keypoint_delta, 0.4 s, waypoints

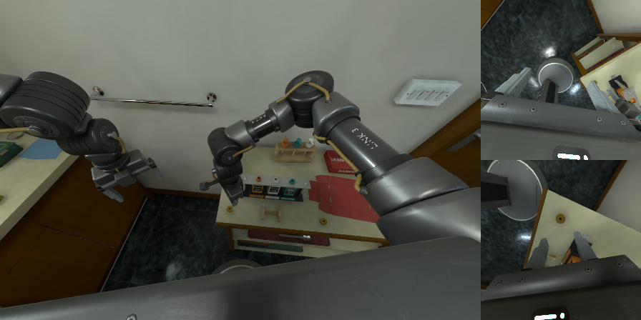R -36 593 279, 1 100 0, -50 1 87, 50. L -304 435 239, 0 100 0, 81 0 58, 110. Camera 1537, 0 78 62, 100 0 0

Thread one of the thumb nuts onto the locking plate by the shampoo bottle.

R490564495502500502497500499 L500500500501500500501500500
